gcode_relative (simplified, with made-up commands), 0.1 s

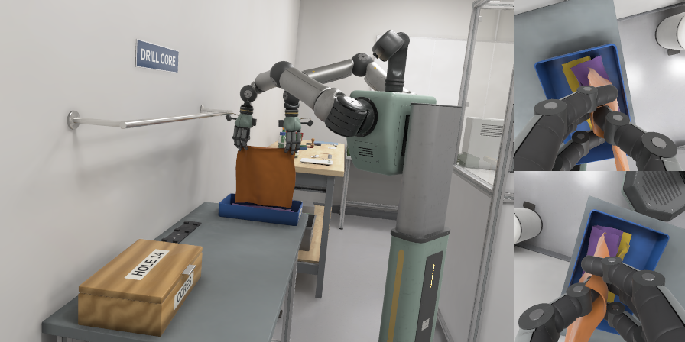R 531 -16 296, -4 -7 -100, -86 51 0, 0, tips 0 -5 144, 23 -6 144, 0 10 150, -23 -5 144. L 703 123 291, 6 3 -100, 33 -95 -1, 0, tips 0 3 144, 23 6 143, 0 -13 150, -23 3 144. Base. Camera -808 1428 534, 72 -67 -17, -67 -74 7

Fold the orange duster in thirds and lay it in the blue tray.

T1 G91 G1 X1.4 Y-1.7 Z1.6 A-0.1 B-0.1 C-0.2 S0.0
T2 G91 G1 X1.7 Y-2.4 Z2.1 A0.0 B-0.1 C-0.2 S0.0
